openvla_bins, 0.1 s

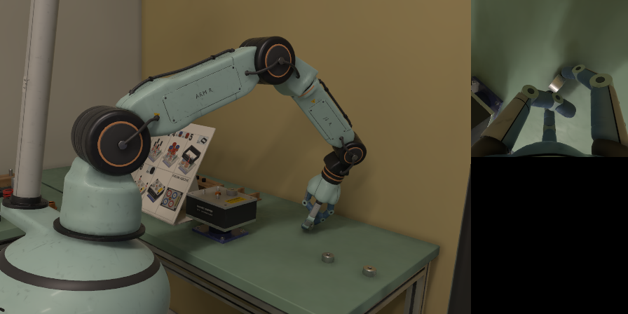R 204 176 1300, -35 80 48, 64 59 -50, 43, tips 0 28 102, 26 15 146, -26 15 146. Base. Camera 472, 5 -98 -22

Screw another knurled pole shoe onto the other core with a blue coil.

128 129 128 119 130 119 76 128 128 128 128 128 128 128 128 128 128 128 128
